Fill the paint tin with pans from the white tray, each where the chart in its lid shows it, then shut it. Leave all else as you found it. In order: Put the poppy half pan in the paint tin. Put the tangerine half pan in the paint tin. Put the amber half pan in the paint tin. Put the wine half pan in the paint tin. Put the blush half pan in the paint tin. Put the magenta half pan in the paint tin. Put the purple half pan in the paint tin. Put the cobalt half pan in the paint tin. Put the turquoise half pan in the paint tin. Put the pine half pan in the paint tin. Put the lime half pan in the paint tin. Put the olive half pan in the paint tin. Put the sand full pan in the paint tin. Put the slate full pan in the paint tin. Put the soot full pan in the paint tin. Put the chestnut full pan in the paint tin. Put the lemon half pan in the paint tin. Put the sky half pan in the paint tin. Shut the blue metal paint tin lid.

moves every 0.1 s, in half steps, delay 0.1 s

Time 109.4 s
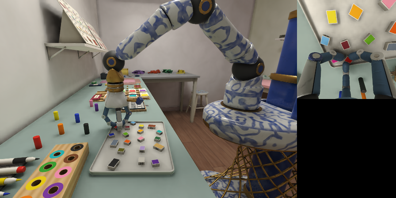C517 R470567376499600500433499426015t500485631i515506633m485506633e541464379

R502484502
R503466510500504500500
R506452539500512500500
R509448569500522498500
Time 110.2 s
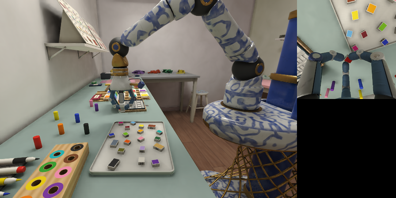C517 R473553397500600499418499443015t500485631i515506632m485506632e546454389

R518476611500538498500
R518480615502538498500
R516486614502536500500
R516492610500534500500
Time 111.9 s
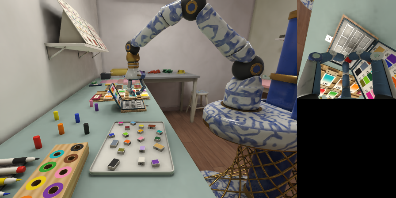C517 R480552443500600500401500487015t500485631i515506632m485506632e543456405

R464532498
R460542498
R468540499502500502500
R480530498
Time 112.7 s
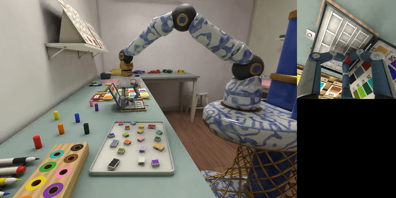C517 R471563442499600500401500486015t500485631i515506632m485506632e536465407

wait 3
R502500502
R502502502e499504494
R502506500
R500508498
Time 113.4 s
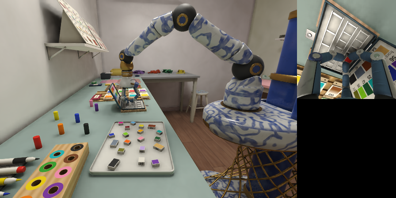C517 R471563443499600501401499486015t500485631i515506632m485506632e535466406

R500508500
R500506500
R500506500
hold
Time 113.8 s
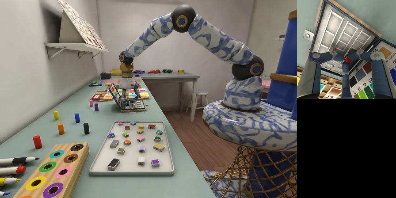C517 R471565443499600501401499486015t500485631i515506632m485506632e535466406

hold
hold
hold
Ri496500498m504500498
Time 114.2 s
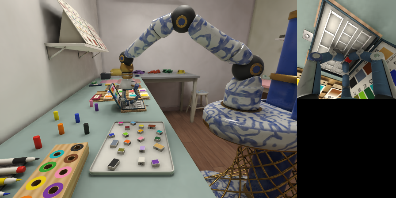C517 R471565443499600501401499486015t500485631i515506632m485506632e535466406

R500498500t500498501i498501499m502501499
Rt500496501i501503500m499503500
Ri502503500m498503500
Rt500497501i502503500m498503500
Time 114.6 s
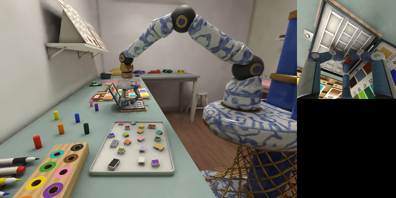C517 R471565443499600501401499486019t500482632i515508632m485508632e535466406

hold
R498496500
R496490500t500502500i499499500m501499500
R494488501t500506500i496497500m504497500
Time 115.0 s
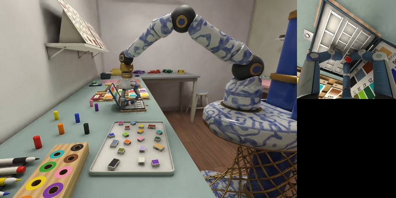C517 R471564443499600501401499486022t500481633i517510633m483510633e535466406

R492492501
R492498501t500505500i496498500m504498500
Rt500504500i495498500m505498500
R500502500t500503500i496498500m504498500
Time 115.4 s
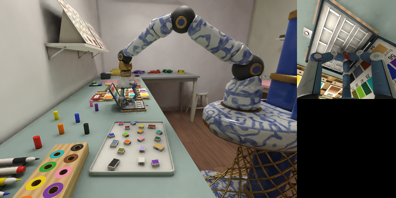C517 R470563443499600501401499486009t500488633i511507633m489507633e534467406

Rt500501499i497498498m503498498
R500502500t500501500i499499500m501499500
R500502500t500501499i499499499m501499499
R500504500t500503499i496498498m504498498
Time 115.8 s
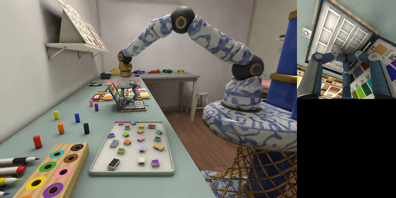C517 R470563443499600501401499486005t500490632i509505632m491505632e534467406

Rt500500501i500500501m500500501
R500506500t500501500i499500500m501500500
R500508500t500499501i501501501m499501501
R500512500
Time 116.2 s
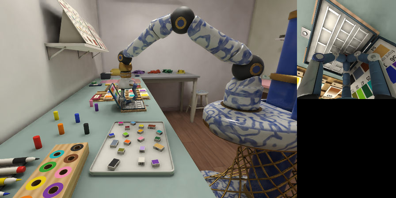C517 R470564443499600501401499486002t500491632i508505631m492505632e534467407

R500514500i501500501m499500501
Ri501501502
R500510500m499500502
Rt500499502i502501503
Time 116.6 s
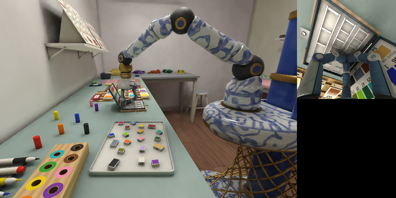C517 R470565443499600501401499486002t500491631i508505631m492505631e534468407

hold
Rt500498502m499501502
R500512500t500498502i502501503m498501502
R500516500t500498503m498501503
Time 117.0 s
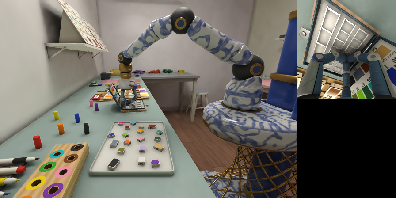C517 R470565443499600501401499486002t500491632i508504632m492505632e534468407

R500518500i503501503
hold
Rt500497503i503502504
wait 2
R500502500t500492504i508504504m493504504
R501486494500502500500t500485504i514508504m487508503
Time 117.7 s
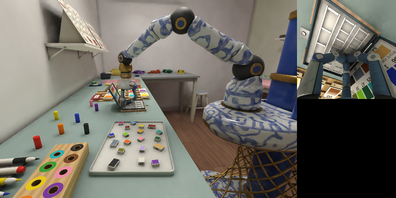C517 R470565443499600501401499486004t500490632i508505632m491505632e534468407

R505470468500506500500t500482504i517510503m484509502
R511460439500510500500t500489500i509505500m491506500
R513466413500516500500t500499498i501501498m498501499
R515478401500518500500t500504497i497498497m503499498
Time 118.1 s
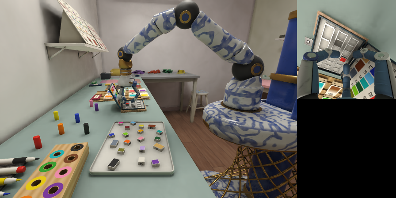C517 R472558429499600501400499495033t500475634i521512634m479512634e538462400

R517488395500520498500t500505498m503498498
R517492393498520498500i498499499e523482436
R515496393498522498500
R515498393500522500500
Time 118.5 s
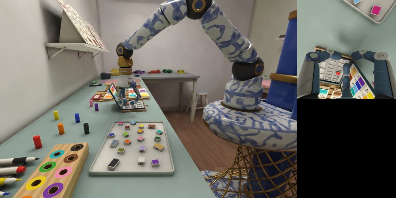C517 R475556407499600500401499511027t500479633i519511633m481511633e544457387

R517500395500522500500
R517500395500524500500
R517504395498524500500
R515504393498522500500
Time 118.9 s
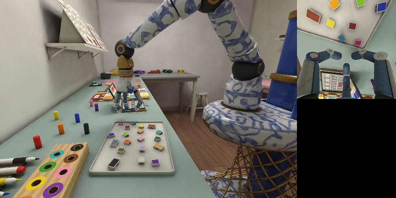C517 R478557388499600500403499525027t500479633i519511633m481511632e549456376

R515506395500520500500
R515510395500520500500
R515512397498518500500e518518448
R514514403498516500500
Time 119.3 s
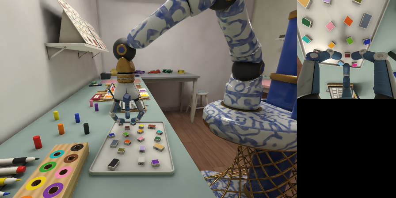C517 R482559363499600500408499540027t500479633i519511633m481511632e553458365

R515516417500512500500
R511516435500508500500
R507514454
R505512472498502500500
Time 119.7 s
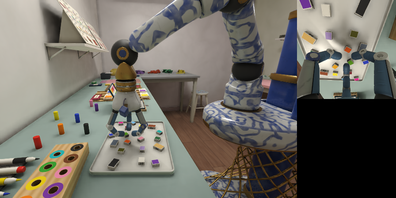C517 R484562351499600501410499545027t500479633i519511633m481511632e555461358

R501510486
R501508494
hold
hold
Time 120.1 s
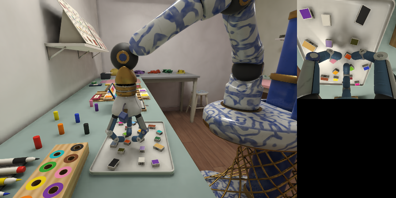C517 R484563349499600500411500545027t500479633i519511633m481511632e555462357

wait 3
R504508500
R506514503
R506516503
R502512502t500502500i498499500m502499500
